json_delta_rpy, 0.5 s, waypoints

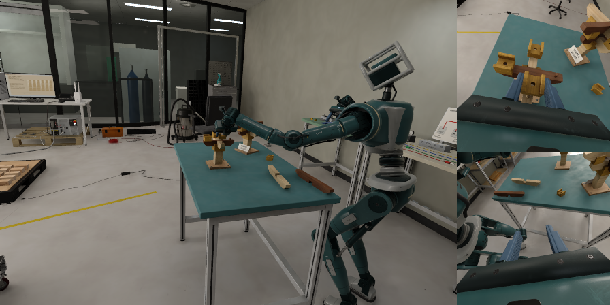R 373 -155 1049, -5 82 -58, 100 6 0, 50. L 596 576 995, 71 -33 -62, -42 -91 -1, 40. Base. Camera -472 1461 1325, 72 -63 -30, -65 -76 5

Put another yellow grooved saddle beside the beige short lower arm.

{"right": {"position": {"x": -0.1, "y": 0.0, "z": 0.1}}, "left": {"position": {"x": -14.2, "y": 11.6, "z": 0.0}, "rotation": {"roll": 0.0, "pitch": 0.2, "yaw": 0.8}, "grip": 0.27}, "base": {"forward": -0.1, "left": 0.1, "turn_left": 0.0}}
